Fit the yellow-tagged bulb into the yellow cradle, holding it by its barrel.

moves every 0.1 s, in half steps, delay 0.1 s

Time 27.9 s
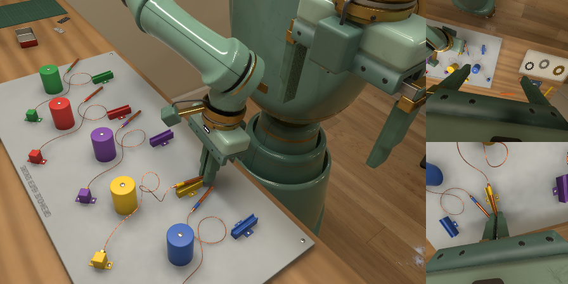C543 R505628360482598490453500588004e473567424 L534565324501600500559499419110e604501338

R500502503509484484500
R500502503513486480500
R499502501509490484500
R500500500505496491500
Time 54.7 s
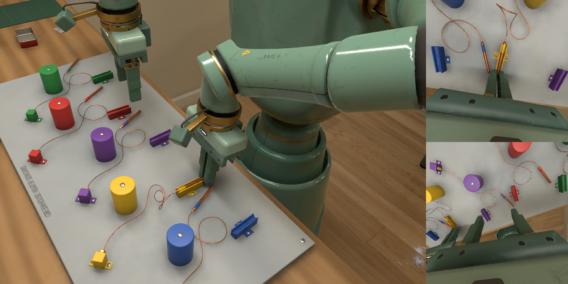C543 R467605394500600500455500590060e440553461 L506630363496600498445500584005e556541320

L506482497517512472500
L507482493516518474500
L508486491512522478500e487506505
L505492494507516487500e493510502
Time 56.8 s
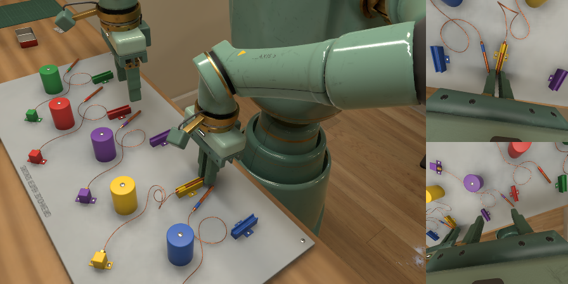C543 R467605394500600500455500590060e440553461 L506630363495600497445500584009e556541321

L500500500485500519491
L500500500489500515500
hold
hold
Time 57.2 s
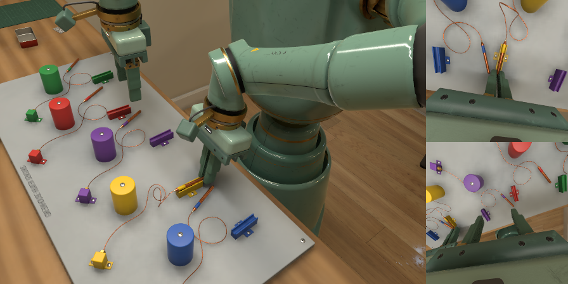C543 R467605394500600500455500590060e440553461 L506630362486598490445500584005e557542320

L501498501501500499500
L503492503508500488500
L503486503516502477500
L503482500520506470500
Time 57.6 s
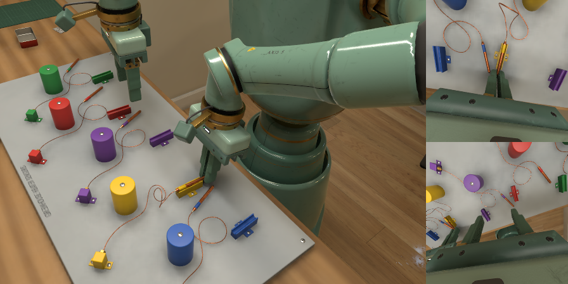C543 R467605394500600500455500590060e440553461 L506629363494600496446500584005e556540321

L504480496521510468500e490500505
L504478496520514470500
L505480494517516472500e483508506
L505488494509516481500e489508503
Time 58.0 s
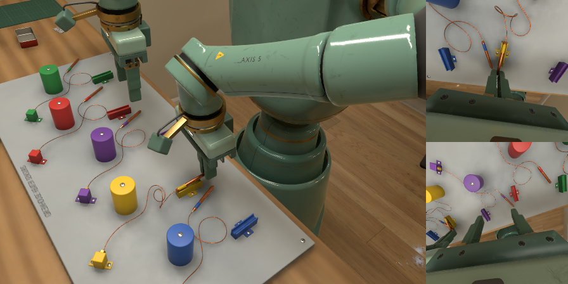C543 R467605394500600500455500590060e440553461 L507625361517598509454500589005e554540322

Le493508502
L501506501495498509500
L497514506488486522500
L497518509484482529500
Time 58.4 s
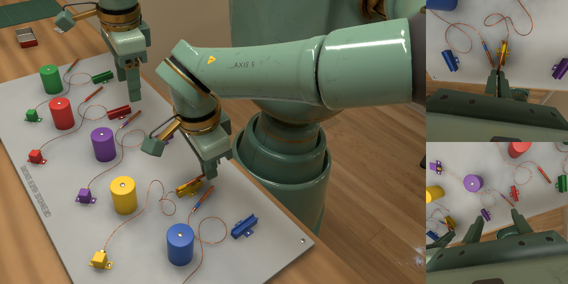C543 R467605394500600500455500590060e440553461 L507626361513599506453500588005e555541321

L496518507481484532500
L496518504481488532500e508508497
L497516503483494528500e507512496
L500510503489498517500
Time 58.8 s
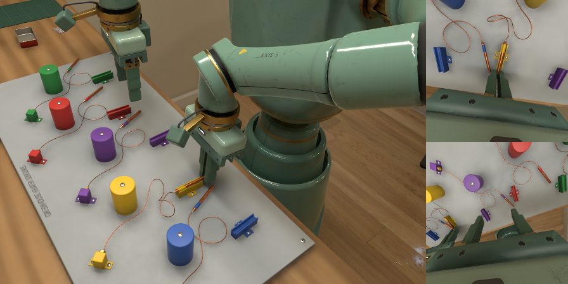C543 R467605394500600500455500590060e440553461 L506630362491599494446500584005e557542320

L500502503496500507510
L499500501500500500505
L500498500
L500498500500500500500
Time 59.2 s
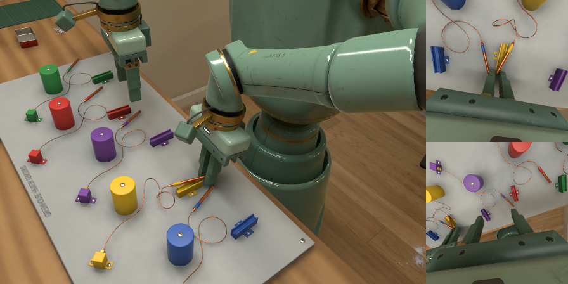C543 R467605394500600500455500590060e440553461 L506631363488599492445500584010e557542320

hold
hold
hold
hold
L503492500499514501506
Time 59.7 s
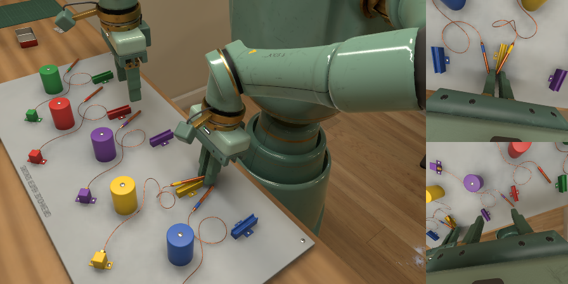C543 R467605394500600500455500590060e440553461 L506631363488599492445500584010e557542320

L504486498497530503500
L500488494497536503500
L496494493497534503500e510488498
L496498496499520501500e501486501
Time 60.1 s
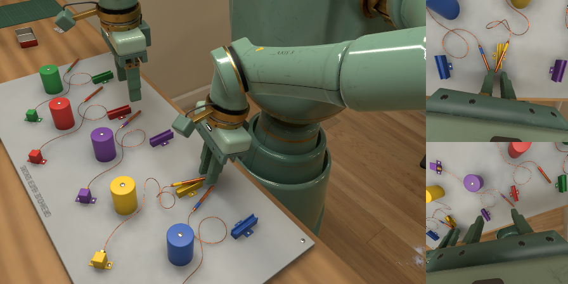C543 R467605394500600500455500590060e440553461 L506629362484599494464500593016e560541319

hold
hold
hold
hold
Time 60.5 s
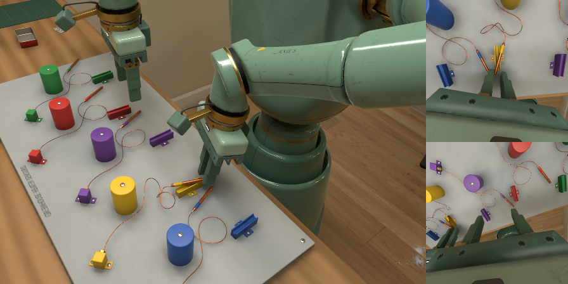C543 R467605394500600500455500590060e440553461 L505628361484598494469500595016e560540319

L503500497514504505500e529502492
L504500496529508507500e556504484
L507500496534506510500e564508483
L503498497532504510500e555508488
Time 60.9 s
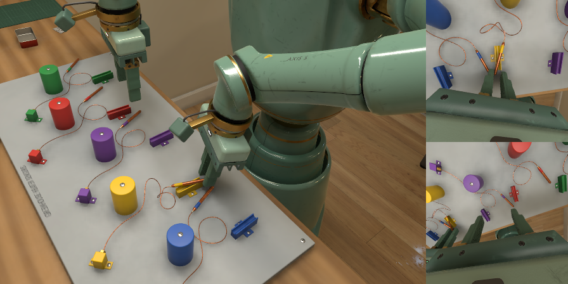C543 R467605394500600500455500590060e440553461 L506629361480598508473486595016e569540317

L500498500520502508500
hold
hold
hold
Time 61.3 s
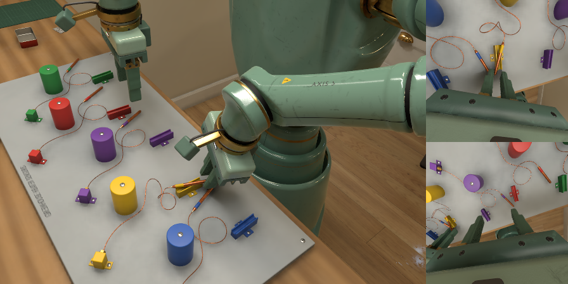C543 R467605394500600500455500590060e440553461 L506628361476595520475474593016e574542316

hold
hold
hold
hold
hold
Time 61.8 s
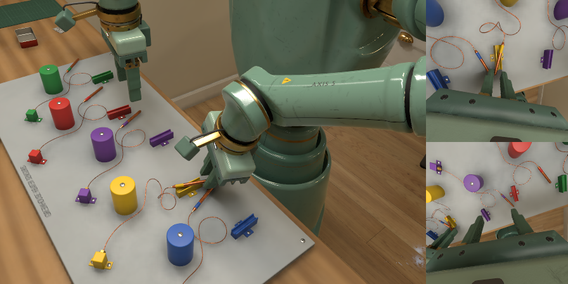C543 R467605394500600500455500590060e440553461 L506628361476595520474474593016e574542316

hold
hold
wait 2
L500498500500500500485
hold
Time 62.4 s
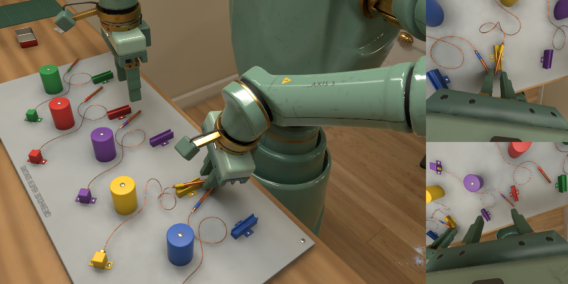C543 R467605394500600500455500590060e440553461 L506628361476595520474474593016e574542316

hold
L501500501
hold
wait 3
L506492497497498489500e479474508
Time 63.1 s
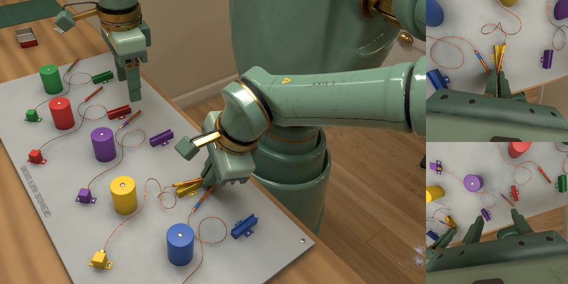C543 R467605394500600500455500590060e440553461 L506628361476595520474474593005e574542316

L511484494496496477500e464454515
L510482493491490475500e460458517
L510488493486484476500e455464519
L507496496482480481500e453466522
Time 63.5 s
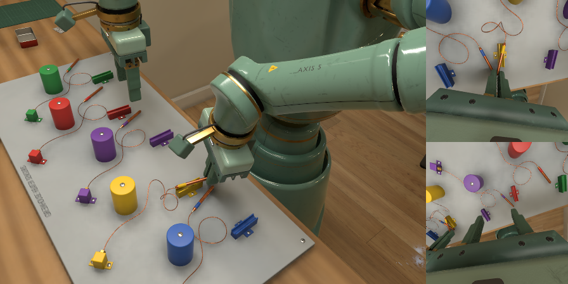C543 R467605394500600500455500590060e440553461 L508626359489598514466483593005e566533319

L501500501481478485500e450478522
L497504506483476486500e451492517
L497506506484474488500e462520508
L495506506488472492500e481532496
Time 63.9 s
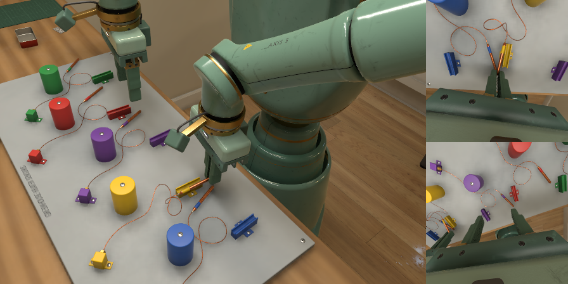C543 R467605394500600500455500590060e440553461 L508627359500600500450500586005e556532323

Re500504500 L495504506494472497500e490530496
L497502509496472502500e496520496
L496504507497472503500e498520496
L496500504499482501500e500508497
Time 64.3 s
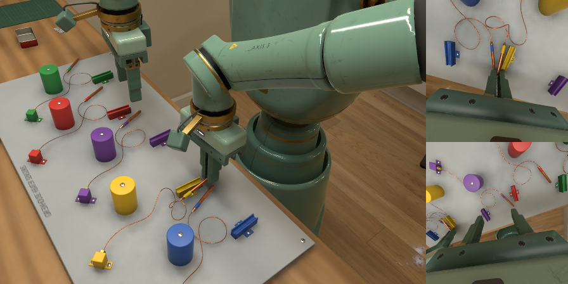C543 R467605394500600500455500590060e440553461 L507628361502600495433505574005e554537322

hold
hold
hold
hold
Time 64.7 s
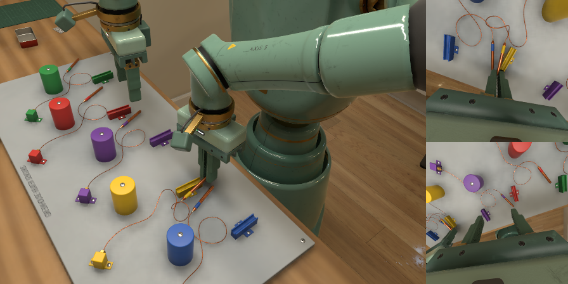C543 R467605394500600500455500590060e440553461 L507628361503600495429505570005e554538322

hold
hold
hold
hold
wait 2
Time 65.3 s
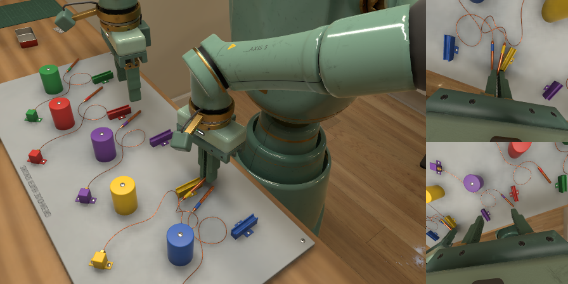C543 R467605394500600500455500590060e440553461 L507628361502600495429505570005e554538322

hold
hold
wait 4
L503498503502502513500
L503498506504506528500
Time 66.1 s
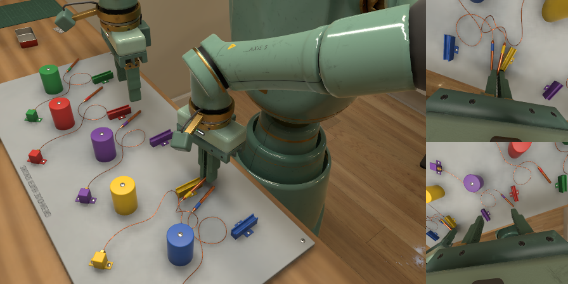C543 R467605394500600500455500590060e440553461 L506628361501600495429504570005e556538321

L500498508507510534500e556516478
L498498511510516531500e552508483
L495500509514522524500e543500488
L494504503516524518500e542496490
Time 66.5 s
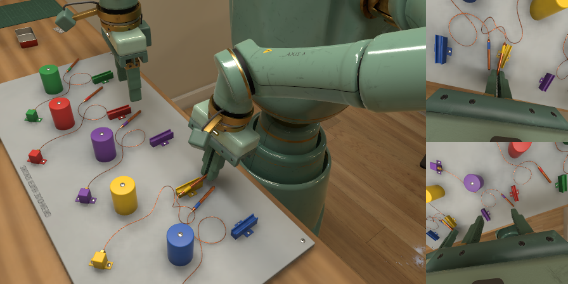C543 R467605394500600500455500590060e440553461 L506628363479598503437484576005e567540317

L497510500510516512500e524500495
L499510499503508508500e506502500
L500508500
hold
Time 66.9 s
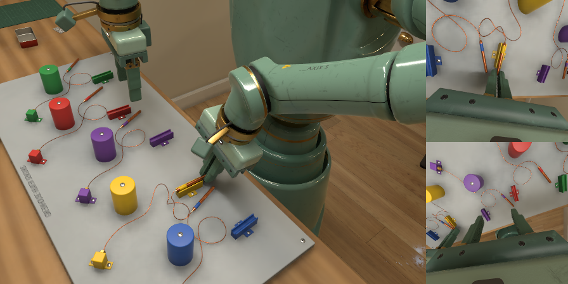C543 R468605394500600500455500590060e440553461 L506630363472595512447474581005e570540317

hold
hold
hold
hold
